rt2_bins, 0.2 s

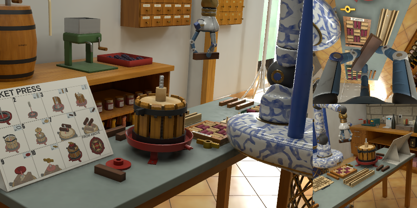R 386 1 341, 1 -1 -100, 89 -46 1, 45, tips 0 -19 146, 31 18 146, -31 18 146. Base. Camera -482 1504 572, 57 -78 -25, -80 -60 4

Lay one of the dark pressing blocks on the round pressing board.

0 123 173 129 128 129 145 201 128 128 128 128 128 128 128 128 128 128 128 128
